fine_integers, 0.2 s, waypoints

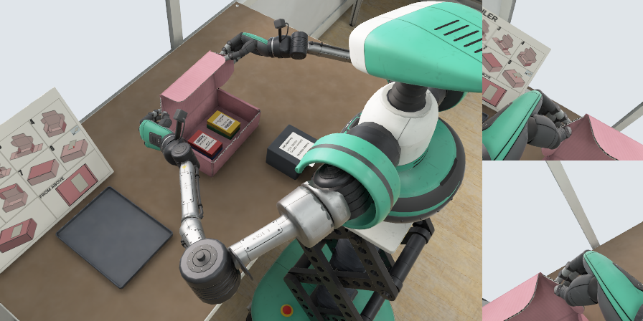R 573 -117 202, 42 83 -37, 89 -46 0, 0, tips 16 41 125, 21 56 125, 4 53 125, -12 52 121, -27 49 109. L 566 176 201, 48 -78 -39, -86 -52 -1, 0, tips 16 -38 124, 21 -52 126, 4 -50 125, -12 -48 122, -28 -49 109. Base. Camera -106 746 1164, 34 -49 -80, -80 -60 3
57277,-11724,20238,-18817,-11481,-12720,0,1568,4122,12469,2132,5574,12549,403,5316,12536,-1172,5242,12093,-2694,4925,10876,56608,17579,20134,19577,-11121,13022,0,1554,-3809,12443,2101,-5204,12586,372,-5019,12473,-1228,-4761,12184,-2776,-4899,10944,0,0,0

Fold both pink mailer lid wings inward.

56674,-10927,19738,-20142,-9928,-13622,0,1663,5655,11861,2023,4801,12292,445,4708,12279,-1261,5286,12071,-2691,4910,10870,55713,16276,19634,20802,-9743,13821,0,1703,-5216,11889,2012,-4215,12203,410,-4724,12357,-1221,-4521,12069,-2769,-4889,10941,49,-38,-7
